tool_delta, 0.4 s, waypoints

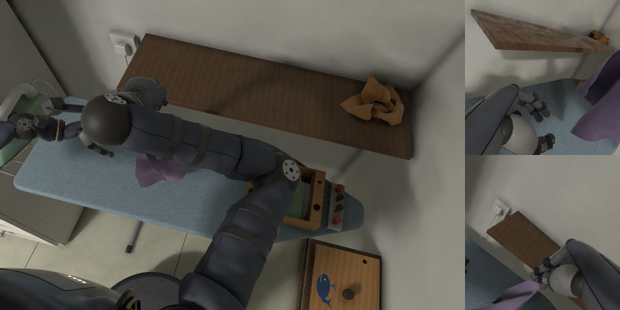R -149 560 394, 3 98 17, 14 -18 97, 0, tips 17 52 123, 27 49 125, 6 45 123, -10 43 56, -22 42 51. L -286 803 437, 70 57 -43, -53 0 -85, 25, tips 15 -27 124, 24 -67 126, 6 -67 126, -10 -40 66, -21 -39 60. Base. Camera 1833, 6 88 47, 100 -7 0

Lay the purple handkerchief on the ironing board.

R500500500t501519491i493489495m499495496r500500500l500500500 L559451573526525485499t500500500i500500500m500500500r500500500l500500500 B500500500
